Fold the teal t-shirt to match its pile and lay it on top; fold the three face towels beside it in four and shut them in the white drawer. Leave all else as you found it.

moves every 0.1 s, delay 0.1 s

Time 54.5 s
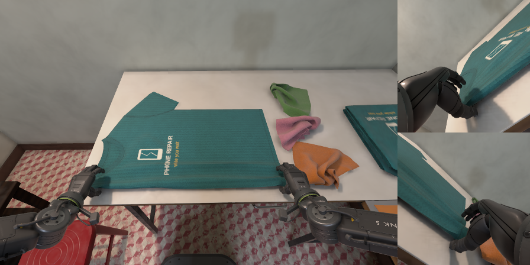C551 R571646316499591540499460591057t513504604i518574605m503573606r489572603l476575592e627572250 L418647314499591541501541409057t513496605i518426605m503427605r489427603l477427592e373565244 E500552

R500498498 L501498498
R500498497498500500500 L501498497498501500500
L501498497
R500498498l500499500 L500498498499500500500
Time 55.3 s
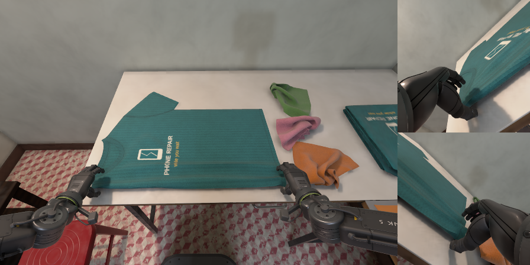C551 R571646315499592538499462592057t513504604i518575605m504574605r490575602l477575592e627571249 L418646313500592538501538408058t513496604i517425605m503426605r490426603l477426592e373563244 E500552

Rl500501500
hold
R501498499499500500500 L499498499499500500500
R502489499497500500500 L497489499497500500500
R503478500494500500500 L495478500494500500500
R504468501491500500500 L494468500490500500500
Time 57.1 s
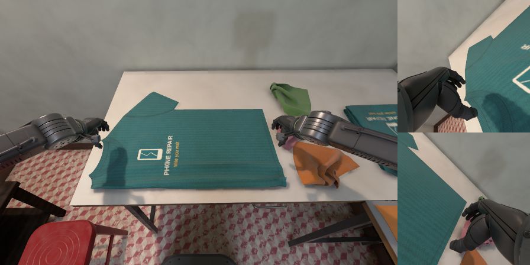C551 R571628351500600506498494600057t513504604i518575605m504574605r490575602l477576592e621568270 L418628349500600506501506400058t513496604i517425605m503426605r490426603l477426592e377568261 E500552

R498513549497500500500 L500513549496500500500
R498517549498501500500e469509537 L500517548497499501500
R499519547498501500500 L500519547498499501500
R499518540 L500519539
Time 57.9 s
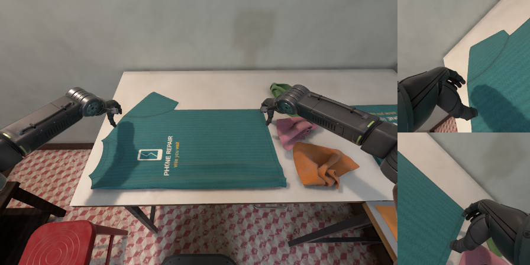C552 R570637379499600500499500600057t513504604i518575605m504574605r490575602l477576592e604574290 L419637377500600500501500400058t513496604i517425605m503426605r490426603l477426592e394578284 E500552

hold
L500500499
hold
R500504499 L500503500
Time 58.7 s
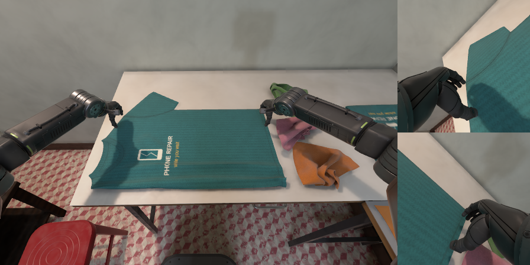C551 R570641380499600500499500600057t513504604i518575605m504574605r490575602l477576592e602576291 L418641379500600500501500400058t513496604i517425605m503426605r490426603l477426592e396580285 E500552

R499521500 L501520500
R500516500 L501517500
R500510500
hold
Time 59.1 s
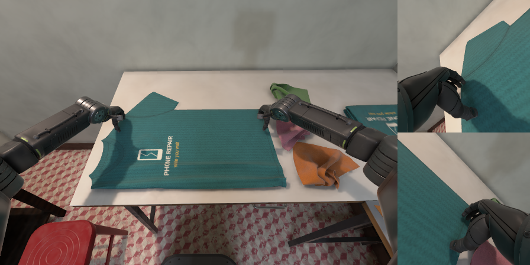C551 R570648381500600500499500600057t513504604i518575605m504574605r490575602l477576592e599579292 L419648379501600500502500400058t513496604i517425605m503426605r490426603l477426592e398583286 E500552

L500500499
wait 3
R500500498 L501500499
R500501498 L501502499
R500502499 L500503499
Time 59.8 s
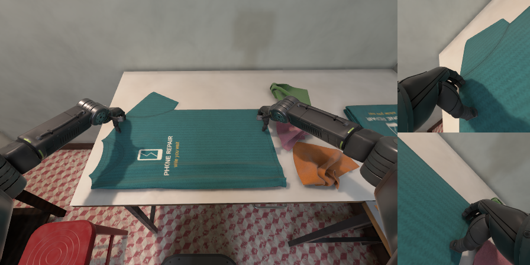C551 R570649381500600500499500600057t513504604i518575605m504574605r490575602l477576592e599580292 L419649379501600500502500400058t513496604i517425605m503426605r490426603l477426592e399584286 E500552

R500503499 L500503499
R500503499 L500503499
R500503499 L500503499
R500504499 L500503498
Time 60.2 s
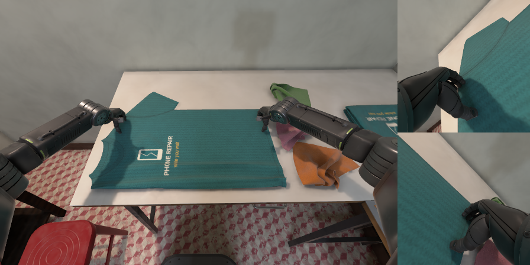C551 R570650381500600500499500600057t513504604i518575605m504574605r490575602l477576592e598580292 L419650379501600500502500400058t513496604i517425605m503426605r490426603l477426592e399584286 E500552

Li500501500
L500503499
R500503499499500500500
Rm499501501
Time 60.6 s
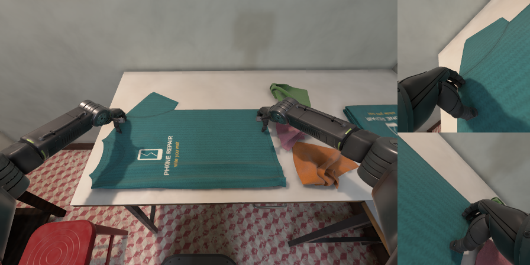C551 R570650382500600500499500600057t513504604i518574605m504574605r490575602l477576592e598581293 L419650380501600501502501400058t513495604i517425605m503425605r490426603l477426592e400584287 E500552

Ri500499501 Lm500501501
hold
Li501501501
hold
Rt500506500i500497499m500495500r500495500l500495500 Lt500494500i500505500m500505500r500504500l500503500
Rl500495500 Li500503500l500503500
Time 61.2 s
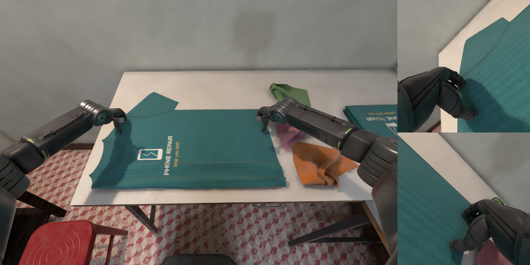C551 R570650382500600500499500600057t512504604i518574606m503574605r490575602l477575592e598581293 L419650380501600501502501400057t513496604i518426606m503426605r490426603l477426592e400584287 E500552

Ri500496500m500495500r500495500l500497500 Li500503500m500505500r500504500l500502499
Rt500505500i500495500m500495500r500495500l500501499 Lt500494500i500504500m500505500r500505500
Rt500505500i500494500m500495500r500495500l499502498 L500502499m500505500r500505500
Rt500505500m500495500r500495500l499503498 Lt500494500i500504500m500505500r500505500l499502499
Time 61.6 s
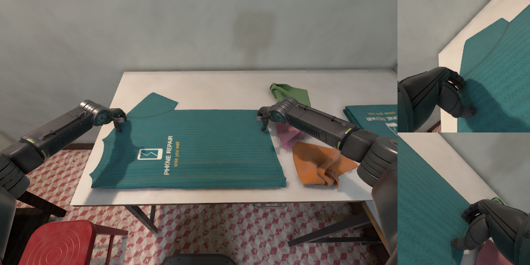C551 R570650382500600500499500600047t512509604i518570605m503568605r490568602l478568593e598581293 L419650380501600501502501400049t513492604i518430606m504431605r490432603l477430592e400584287 E500552

Rt500505500i500495500m500495500r500495500l499506498 Li500505500m500505500r500505500l500505500
Rt500505500i500495500m500496500r500495500 Lt500495500i500505500m500505500r500506500l500506500
Rt500505500i500495500m500496500r500495500 L500503499t500495500i500505500m500505500r500506500l500506500
R501503498t500505500i500495500m500496500r500495500 Li500505500m500505500r500506500l500506500
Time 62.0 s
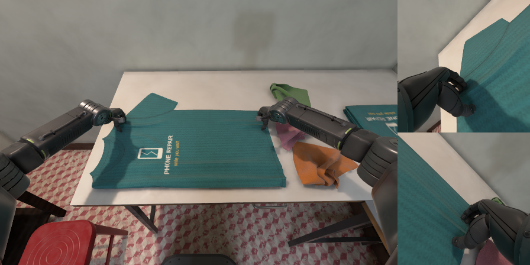C551 R570650382500600500499500600039t512512604i517565605m503563605r490561602l476575591e598581293 L419650380501600501502501400040t513488604i518435606m504437605r490439603l477435591e400584287 E500552

Rm500496500r500495500 Lt500495500i500505500m500505500r500506500l500505500
Rt500504500i500496500m500496500r500495500 L500502499t500495500i500506500m500505500r500506500l500505500
Rt500504500i500496500m500496500r500495500 Lt500495500i500506500m500505500r500506500l500505500
Rt500505500i500496500m500496500r500495500 Lt500495500i500506500m500505500r500506500l500505500
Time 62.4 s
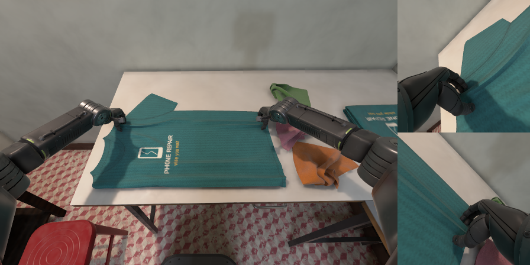C551 R570650382500600500499500600031t513515604i517561605m503558605r490555602l476575591e598581293 L419650380501600501502501400031t513485604i518440606m504442605r490446603l477442591e400584287 E500552

Ri500496500m500496500r500495500 L500503499t500495500i500506500m500505500r500506499l500505500
Rt500505500i500496500m500496500r500495500 Lt500495500i500506500m500505500r500506499l500505500
R500502499t500505500i500496500m500496500r500495500 Lt500494500i500506500m500505500r500506500l500505500
Rt500505500i500496501m500496501r500495500 Lt500494500i500506500m500505500l500505500
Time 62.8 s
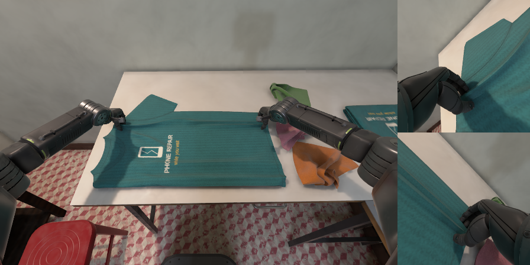C551 R570650382500600500499500600024t513518605i518556605m503553605r490549602l476575591e598581293 L419650380501600501502501400021t513481605i518447606m504449605r490454602l477448592e400584287 E500552

R500503500t500506500i500496501m500496501r500494500 L500502499t500493500i500506500m500505500r500505500l500505500
Rt500506500i500495500m500495500r500494500 Lt500493500i500506500m500505500r500505500l500505500
Rt500506500i500493500m500494500r500494500 L499503499t500493500i500507500m500505500r500505500l500505500
Rt500507500i500493500m500494500r500495499 Lt500493500i500507499m500505500l500505500
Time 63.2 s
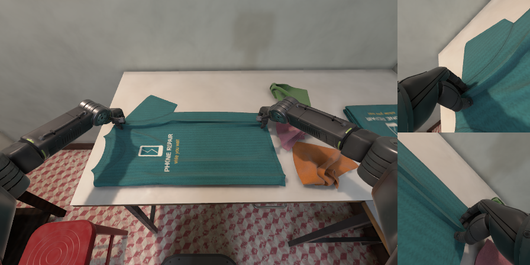C551 R570650382500600500499500600014t513523605i517551606m503548605r490543603l476575591e598580293 L419650380501600500502500400009t513475605i518454606m504455605r490460603l476455592e400584287 E500552

R500503498t500507500i500493500m500494500 Lt500492500i500507498m500505500l501505500
Rt500508499i500492498m500494499 L500503499t500495499m500505499
Rt500509499i500492498m500494499r500499500 Lt500488497i499506498m500503499
Rt500511497m500498499l500498501 L500503499t502476491i498513495m500506497
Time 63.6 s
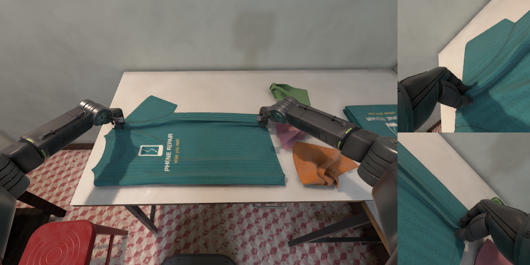C551 R570650382500600500499500600004t513526606i518544606m503542606r490539602l476575591e598580293 L419650380501600500502500400002t513473606i518458605m504459606r490462603l477460592e400584287 E500552

Rt502523491i499489495m501495497 Lt504466484i497518491m501508495
R501503499t504534484i498482492m501491495l500498501 Lt504465482i497519490m501509494
Rt504535483i497481491m501490495 Lm500509495
hold
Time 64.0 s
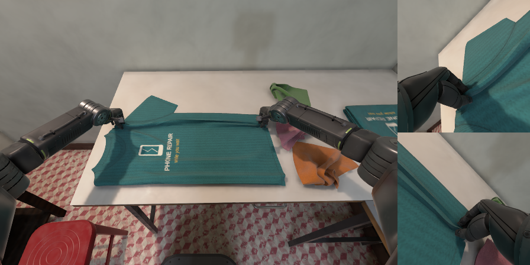C551 R570650382500600500499500600001t513528605i518542606m503541606r490538602l476573592e598580293 L419650380501600500502500400000t513471605i519458605m504459605r490462603l477460592e400584287 E500552

Ri498482491l501501500
Rt504535483
hold
R501503499
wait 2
R501498497 L499496498
R502491495 L499490495500500501500
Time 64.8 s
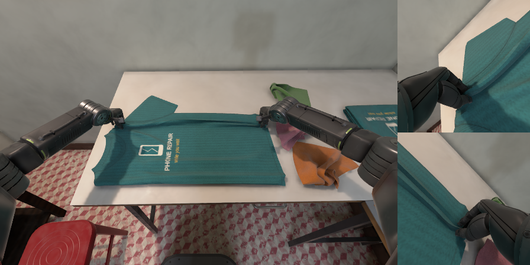C551 R570650381500600500499500600001t512528605i517543606m502541606r490538602l477574592e598580293 L419650380501600500502500400000t513471605i519458606m503459605r490462603l477460592e400584287 E500552

R502481491 L499480491
R503472488 L499471487
R502467485 L499466484
R502466484 L499466484
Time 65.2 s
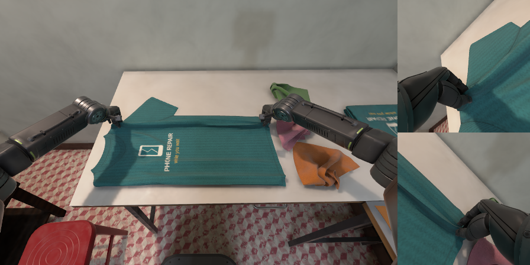C552 R570644378500600500499500600001t512529605i517543606m502541606r490538602l477574592e602578290 L418643376500600501502501400000t513471605i519458606m503459605r490462603l477460592e396582283 E500552

R501467483 L499467484
R501468483 L500468483499501500500t504466483
R501468482501500500500 L500468481
R501468480 L500468480500500500500
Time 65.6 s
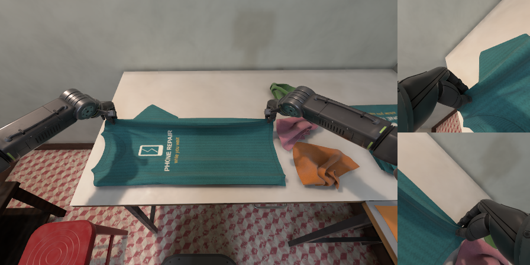C551 R571633373500600500499500600001t512529605i517543606m502541606r490538602l477573592e608573286 L418632371500600500501500400000t513471605i519458606m503459605r490462603l477460592e390577279 E500552

R501468479 L500468479501500500500
R501469478501500501500 L501468479
R501469478501500501500 L501469478501500500500
R500470477502500500500e514484486 L501469477502500500500
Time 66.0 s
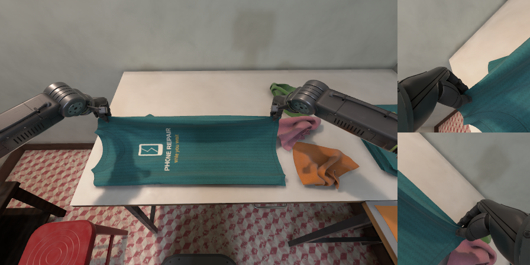C551 R571622366500600502499498600001t512529605i517543606m502541606r490538602l477573592e614569281 L418622365499600501501501400000t513471605i519458606m503459605r490462603l477460592e384573274 E500552

R500471476e513485486 L500470476
R500472475502500500500 L500472475502500500500
R501473474 L500473474
R501474474 L500475474501500500500
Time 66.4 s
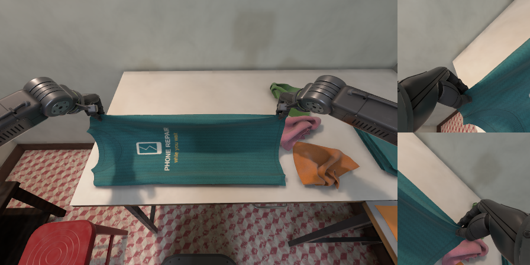C551 R571612359500600504499496600001t512529605i517543606m502541606r490538602l477573592e619564276 L418612357499600504501504400000t513471605i519458606m503459605r490462603l477460592e380568268 E500552

R501477473501500500500 L501476473501500500500
R501478473 L501478473501500500500
R501479472501500500500 L500479472
R501479471 L500480470501500500500
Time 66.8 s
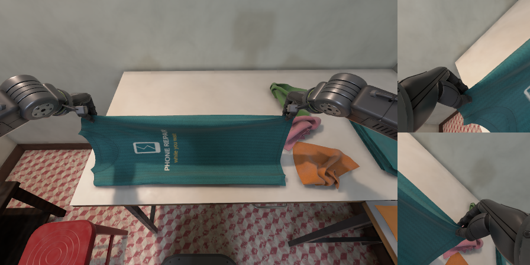C551 R571604350500600506499494600001t512529605i517543606m502541606r490538602l477573592e623561269 L419604348499600506501506400000t513471605i519458606m503459605r490462603l477460592e376563261 E500552

R500481469501500500500 L500481469
R501482468 L501481468501500499500
R501483467501500500500 L501482467
R501483466 L501483466501500500500
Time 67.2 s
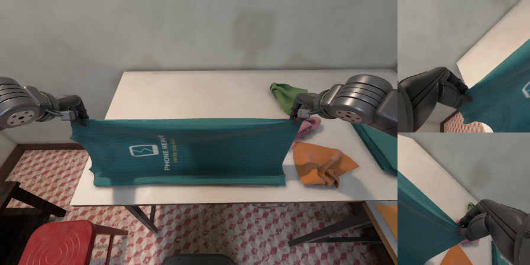C551 R571598340500600507499493600001t512529605i517543606m502542606r490538602l477573592e626558262 L419597338499600507502507400000t513471605i519458606m503459605r490462603l477460592e373557253 E500552

R501484465501499500500 L500485465
R501486465 L500486465501500500500
R501489470 L500488470
R500491476500500501500 L501491476
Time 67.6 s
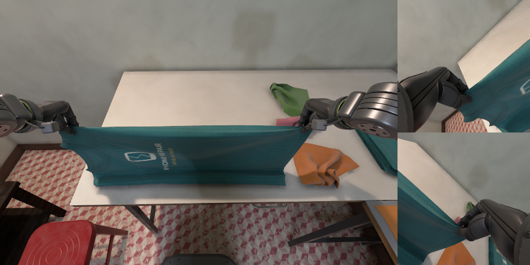C551 R571593329500600509499491600001t512529605i517543606m502542606r490538602l477573592e629554253 L419592327499600509502509400000t513471605i519458606m503459605r490462603l477460592e372550242 E500552

R500495485i498480490 L500495485
hold
R500499497500500500500
hold
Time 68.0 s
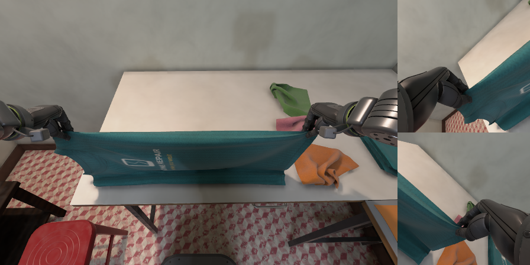C551 R571591324500600509499491600001t512529605i518543606m502542606r490538602l477573592e630552248 L419591322499600509502509400000t513471605i519458606m503459605r490462603l477460592e372546237 E500552

hold
hold
hold
hold
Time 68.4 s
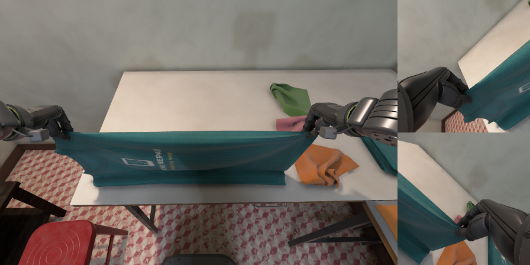C551 R571591324500600509499491600001t512529605i518543606m502542606r490538602l477573592e630552248 L419591322499600508502508400000t513471605i519458606m503459605r490462603l477460592e372546236 E500552

hold
hold
hold
hold
hold
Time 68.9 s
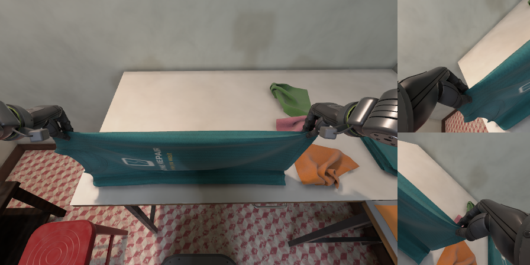C551 R571591324500600509499491600001t512529605i518543606m502542606r490538602l477573592e630552248 L419591322499600508502508400000t513471605i519458606m503459605r490462603l477460592e372546236 E500552

hold
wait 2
R501503503 L500502502
R500506507 L500506506
R500511512 L500511512
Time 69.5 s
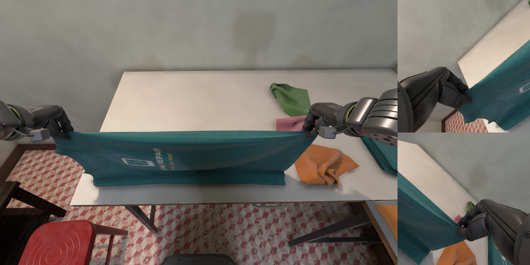C551 R571592325500600509499491600001t512529605i518543606m502542606r490538602l477573592e630552248 L419591323499600508502508400000t513471605i519458606m503459605r490462603l477460592e372546237 E500552

R500514517499500500500 L500514517500501500500
R500517519 L500516519499501500500
R500517520499500500500 L500517520
R500518519499500500500 L500518519499500500500
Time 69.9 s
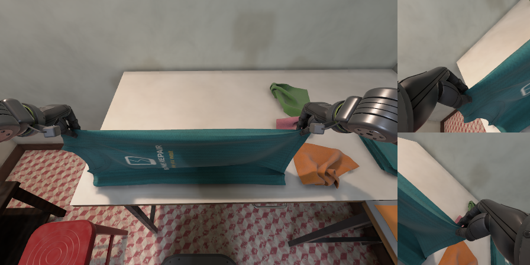C551 R571597330500600507499493600001t512529605i518543606m502542606r490538602l477573592e629555253 L419596329500600507501508400000t513471605i519458606m503459605r490462603l477460592e372549242 E500552

R500518519499500500500 L499518519499500500500
R500518519499500500500 L499518519498500500500
R500518520498500500500 L500518520
R500518520498500500500e493506519 L500519520498500500500
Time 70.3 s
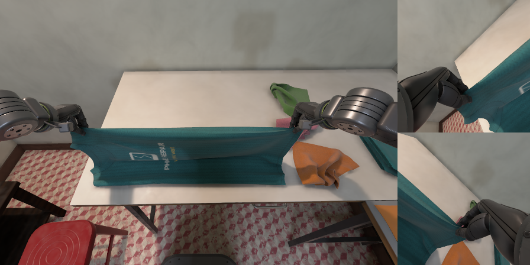C551 R571603337500600506499494600001t512529605i518543606m502542606r490538602l477573592e627558258 L419603335500600505501505400000t513471605i519458606m503459605r490462603l477460592e372555249 E500552

R500518520498500499500 L500519520498500500500e505512521
R500518519498500499500 L499518519498500500500e506512520
R500518519497500500500 L499517519498500500500
R500518519497500500500 L500518518497500500500
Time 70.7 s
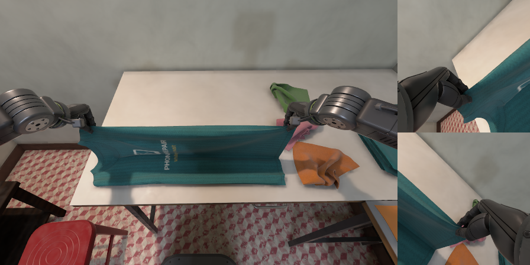C551 R571609344500600502498498600001t512529605i518543606m502542606r490538602l477573592e625560265 L419609342500600503501503400000t513471605i519458606m503459605r490462603l477460592e374560255 E500552

R500518519497500500500 L500519519497500500500
R500519519497500500500 L500519519497500500500
R500519519496500500500 L500519519496500500500
R500520518496500500500 L500519518496500500500
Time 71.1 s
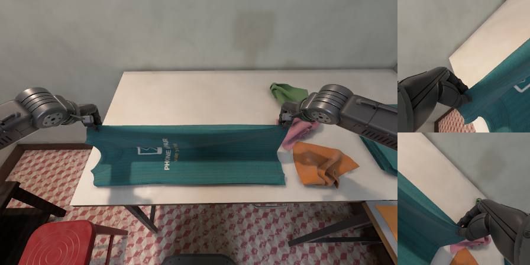C551 R571616351500600498498502600001t512529605i518543606m502541606r490538602l477573592e622563271 L419616349500600499500499400000t513471605i519458606m503459605r490462603l477460592e377564262 E500552

R500520518495500500500 L500519518495500500500
R500520518494500500500 L500520518494500500500
R500520518494500500500 L500520519494500500500
R500519519494500499500 L500520519494500501500
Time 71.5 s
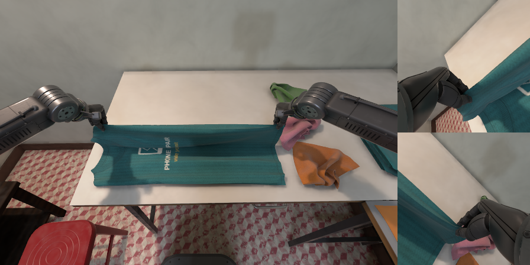C551 R571623357500600491498509600001t512529605i518543606m502541606r490538602l477573592e618566277 L418623355500600492500492400000t513471605i519458606m503459605r490462603l477460592e381569269 E500552

R500519519494500499500 L500519519493500500500
R500519519494500500500 L500519518493500500500
R500519519494500500500 L500519519494500500500
R500519519494501500500 L500519519494500501500
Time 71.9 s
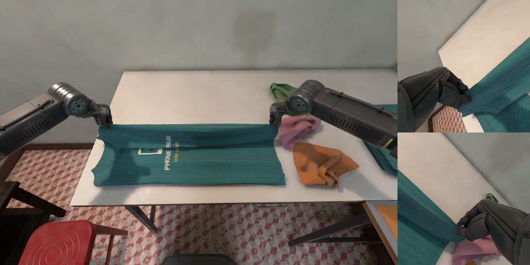C551 R571630364500599483498517599001t512529605i518543606m502541606r490538602l477573592e612569284 L418630362501599483500483401000t513471605i519458606m503459605r490462603l477460592e386573276 E500552

R500519519494501500500 L500518519494500501500
R500518519494500500500 L500518519494500500500
R499518520495500500500 L500518520495499500500
R499518520495500499500 L500518521495499500500
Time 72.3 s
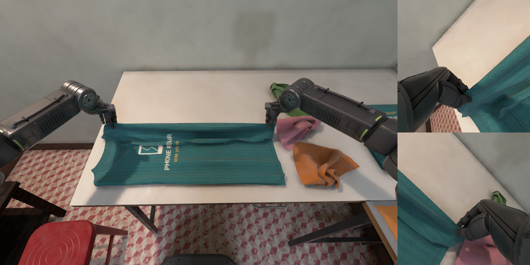C551 R571637370500597476499524597001t512529605i518543606m502541606r490538602l477573592e605572290 L418636368500597476500476403000t513471605i519458605m503459605r490462603l477460592e393577284 E500552

R500518520495500499500 L500518521495500501500
R500517521495500499500 L500518521495500501500
R500516520495500500500 L500516520495500500500
R499514517496500500500 L500513517496500500500
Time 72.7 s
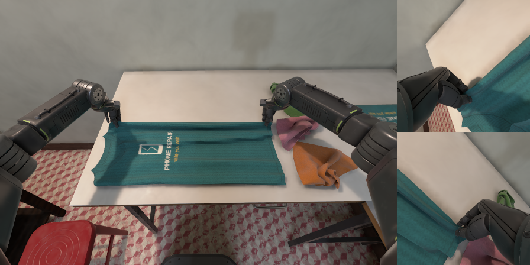C552 R571643377500595469499531595001t512529605i518542606m502541606r490538602l477573592e594575297 L418643376500595470501470405000t513471605i519458605m503459606r490462603l477460592e403579293 E500552

R500511512497500500500 L500510512497500500500
R500506507 L501506506
hold
R500499499500500499500 L500500499500500501500
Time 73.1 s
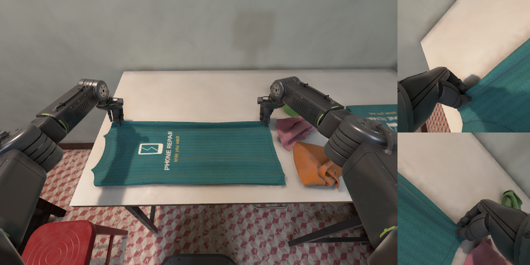C552 R571647382500594466499534594001t512529605i518542606m502541606r490538602l477573592e583577303 L418646380501594466500466406000t513471605i519458605m503459606r490462603l477460592e414579299 E500552

hold
hold
hold
hold
L501498498
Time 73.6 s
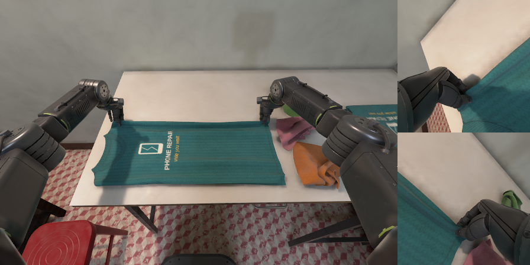C552 R571647382501594466499534594001t512529605i518542606m502541606r490538602l477573592e582577303 L418647380500594466501466406000t513471605i519458605m503459606r490462603l477460592e415579300 E500552

hold
R500499497
hold
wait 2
R500498498i498481491 Lm501509495r500499500l499499500
